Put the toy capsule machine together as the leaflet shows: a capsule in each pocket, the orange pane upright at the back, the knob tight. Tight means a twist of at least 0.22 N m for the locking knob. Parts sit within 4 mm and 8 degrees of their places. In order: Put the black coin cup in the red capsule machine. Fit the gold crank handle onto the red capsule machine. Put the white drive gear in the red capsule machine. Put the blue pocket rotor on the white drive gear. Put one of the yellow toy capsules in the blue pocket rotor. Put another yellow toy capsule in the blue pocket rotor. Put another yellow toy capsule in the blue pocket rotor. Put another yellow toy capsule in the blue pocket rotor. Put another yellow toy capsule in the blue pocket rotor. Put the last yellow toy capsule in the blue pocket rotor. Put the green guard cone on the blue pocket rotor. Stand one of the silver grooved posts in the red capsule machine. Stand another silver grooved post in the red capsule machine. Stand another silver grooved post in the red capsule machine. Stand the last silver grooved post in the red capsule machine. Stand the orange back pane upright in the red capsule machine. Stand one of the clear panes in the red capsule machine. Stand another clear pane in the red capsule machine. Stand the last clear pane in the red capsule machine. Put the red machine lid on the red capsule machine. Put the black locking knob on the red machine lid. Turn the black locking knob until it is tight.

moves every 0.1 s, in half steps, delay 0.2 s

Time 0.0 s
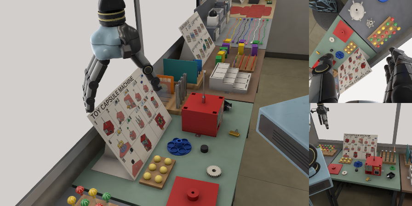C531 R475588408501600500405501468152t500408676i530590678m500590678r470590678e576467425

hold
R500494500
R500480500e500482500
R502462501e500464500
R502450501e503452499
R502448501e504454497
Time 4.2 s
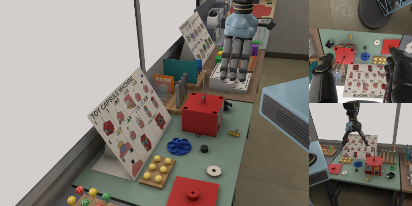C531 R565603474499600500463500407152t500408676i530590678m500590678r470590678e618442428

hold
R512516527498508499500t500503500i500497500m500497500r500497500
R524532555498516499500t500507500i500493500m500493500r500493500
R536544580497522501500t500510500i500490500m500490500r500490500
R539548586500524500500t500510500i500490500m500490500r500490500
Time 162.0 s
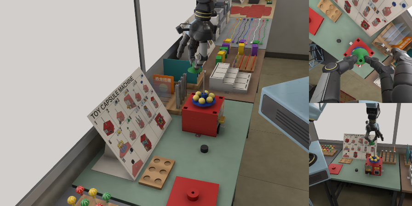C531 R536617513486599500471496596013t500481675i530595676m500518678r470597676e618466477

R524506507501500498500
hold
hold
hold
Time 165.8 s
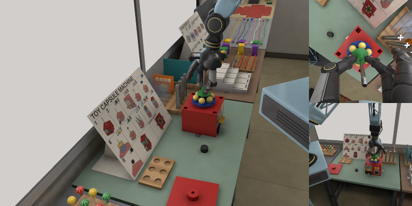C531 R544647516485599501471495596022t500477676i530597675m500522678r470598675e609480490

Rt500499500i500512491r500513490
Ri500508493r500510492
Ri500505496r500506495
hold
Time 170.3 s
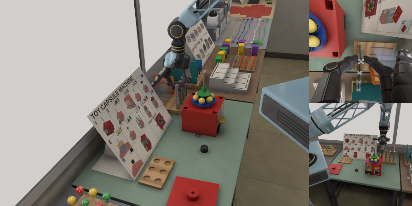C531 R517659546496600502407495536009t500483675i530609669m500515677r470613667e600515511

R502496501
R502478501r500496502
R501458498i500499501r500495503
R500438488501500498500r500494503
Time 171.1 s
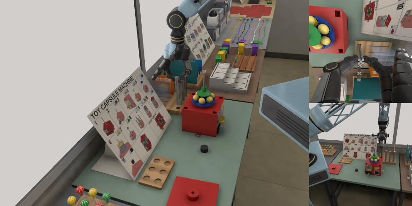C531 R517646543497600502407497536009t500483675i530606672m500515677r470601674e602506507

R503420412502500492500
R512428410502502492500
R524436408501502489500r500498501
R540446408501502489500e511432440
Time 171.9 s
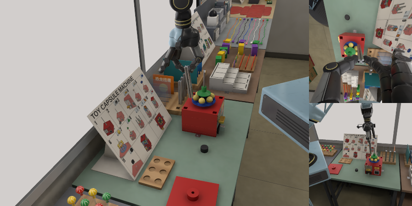C531 R527619508509599508407505537009t500483675i530602674m500515677r470596676e603474484

R576534437503502486500e490482474
R551552458501502489500
R525556480499502493500
R507540495500500496500
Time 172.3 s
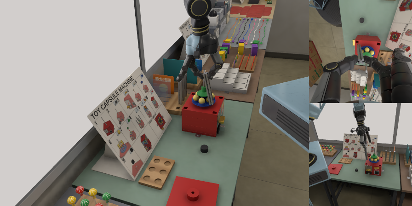C531 R544623494516598511408511538009t500483675i530602674m500515677r470596676e605466474

hold
hold
hold
hold
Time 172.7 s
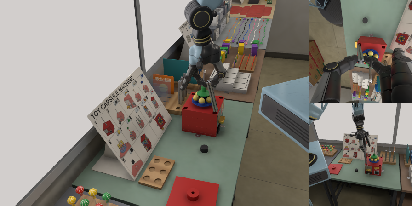C531 R546630493519598511409513539009t500483675i530602674m500515677r470596676e600469477

hold
hold
hold
R500500500
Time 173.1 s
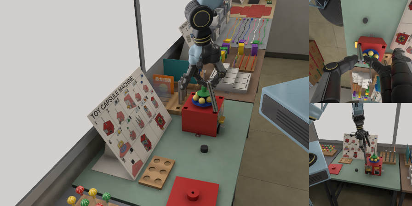C531 R546630493519598511409513539009t500483675i530602674m500515677r470596676e600469476

R500504500503500502500
R503508499505500503500
R503510499505500503500
R500510500
R500508500
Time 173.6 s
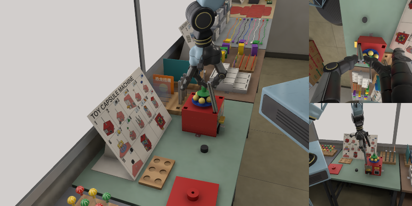C531 R546631493518598513409511539009t500483675i530602674m500515677r470596676e599469476

R500508500
R500500500
hold
hold
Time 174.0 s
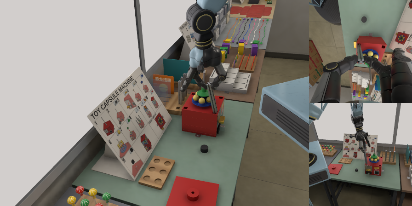C531 R546632493517598514408510539009t500483675i530602674m500515677r470596676e598469476

hold
R502500501
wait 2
R497500498
R492500498
R489500496
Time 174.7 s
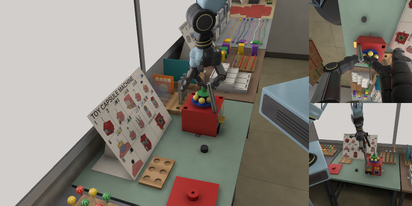C531 R546632493517598514409510539009t500483675i530602674m500515677r470596676e598469476

R489500496
R497500498497500505500
R510500503496500511500
R525500509495500518500
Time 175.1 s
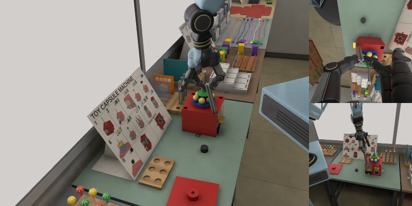C531 R544632492517598514409510539009t500483675i530602674m500515677r470596676e597469476

R534498512492500523500
R540500515490500526500
R542502519490500526500
R530502512492500518500
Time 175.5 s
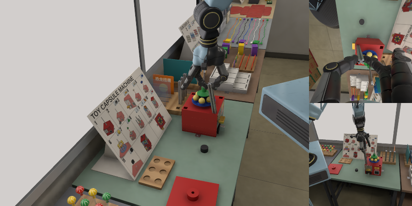C531 R547632494507599510408503539009t500483675i530602674m500515677r470596676e606467476

hold
hold
hold
R503512499500502500500
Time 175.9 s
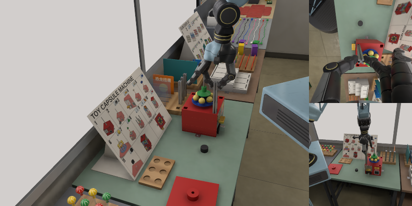C531 R553633496494600504408493539009t500483675i530602674m500515677r470596676e618467478

R504524500
R502524501
R500516500501500498500t500518492i500505497m500470485
R501508498t500506498i500502499m500489496e494506506
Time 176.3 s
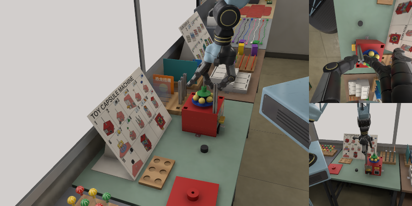C531 R553635496494600504408493539009t500483675i530602674m500515677r470596676e617468479

Rt500499500i500501500m500500501e500504504
Rm500501500
Rt500499500
Ri500499501m500500499
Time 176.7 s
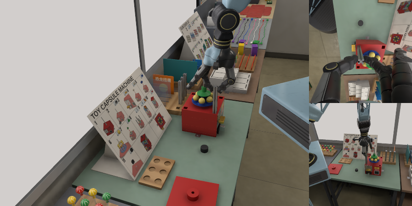C531 R553637496495600505408493539011t500482675i530603673m500516678r470596676e615470481

Rt500497500i500503498m500503500r500505497
R502500501t500492500i500510494m500507500r500513493
Rt500490500i500513491m500508500r500517490
Rt500494500i500512492m500505500r500516490
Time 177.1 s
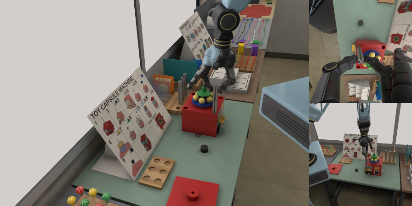C531 R553637496495600505408493539015t500480675i530603673m500518678r470596676e615470481

Ri500513490r500515489
Rr500512490
Ri500509492m500499500r500509493
Ri500508493r500505496
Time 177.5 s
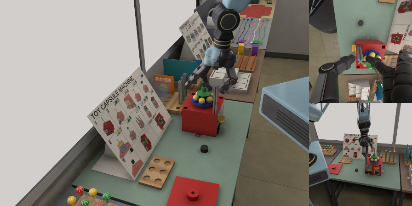C531 R553637496495600505408493539029t500473675i530614666m500525678r470615665e615470481

Ri500505496
Ri500505496
Ri500504496
R500496500r500501499
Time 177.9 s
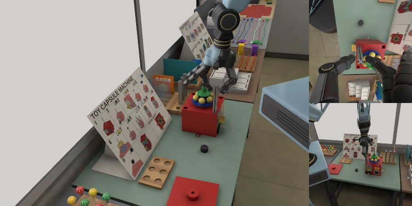C531 R553637496495600505408493539028t500473675i530621661m500524678r470624657e615470481

R500472500
R496444503i500504496
R480432514i500503497
R460438530498498499500r500502498
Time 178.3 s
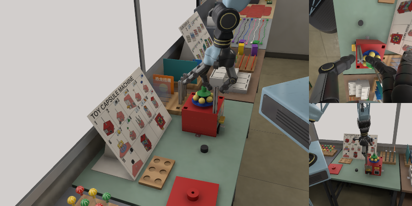C531 R553635496495600505408493539028t500473675i530621660m500524678r470623658e616469480

R433466550
R416492563i500503497e480546553
R410512571498498499500e464562567
R416520576i500503497
